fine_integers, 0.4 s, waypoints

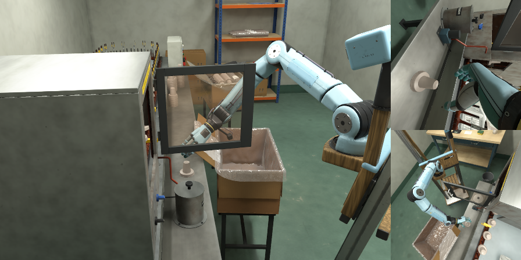R 881 50 871, 66 31 -69, -43 90 0, 75, tips 15 2 125, 21 92 126, 4 92 126, -12 92 122, -27 90 109. Camera -39 1036 1574, 61 -68 -41, -75 -66 -2
88081,4977,87127,-5119,22795,2215,7490,1476,168,12454,2098,9151,12583,395,9165,12574,-1228,9246,12179,-2678,9000,10882

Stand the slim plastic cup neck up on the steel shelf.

86868,4499,93057,-5096,22818,2222,7500,1499,229,12450,2093,9172,12580,399,9187,12575,-1224,9268,12177,-2768,9343,10737
